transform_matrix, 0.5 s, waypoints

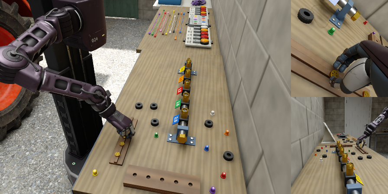R 431 -280 872, 0 0 -100, 98 18 0, 17, tips 13 27 103, 20 56 105, 5 57 105, -8 34 53, -18 33 48. Base. Camera 784 -764 1495, -38 71 -60, 88 48 0
matrix: -0.184 0.983 -0.004 0.431 0.983 0.184 0.003 -0.280 0.004 -0.003 -1.000 0.872; gripper: 0.017; thumb: 0.013 0.027 0.103; index: 0.020 0.056 0.105; middle: 0.005 0.057 0.105; ring: -0.008 0.034 0.053; little: -0.018 0.033 0.048
base: 0.000 0.000 0.000

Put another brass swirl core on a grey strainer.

matrix: -0.183 0.983 -0.004 0.431 0.983 0.183 0.002 -0.280 0.003 -0.003 -1.000 0.868; gripper: 0.019; thumb: 0.013 0.026 0.104; index: 0.020 0.054 0.105; middle: 0.005 0.054 0.105; ring: -0.008 0.034 0.056; little: -0.018 0.033 0.050
